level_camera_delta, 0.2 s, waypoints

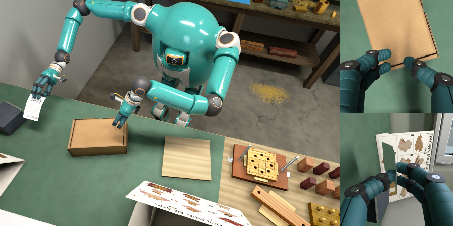R -556 813 676, -26 21 -94, -6 -98 -21, 0, tips 0 -7 144, 12 6 147, -12 6 147. L -161 789 538, -42 91 -5, 25 17 95, 18, tips 0 20 146, 12 -16 147, -12 -15 147. Base. Camera 962, 6 80 60, 100 -7 0

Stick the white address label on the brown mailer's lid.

R555499482500491500501t500506497i500495498m500494497 L500500500500500500486t500494497i500506498m500506498
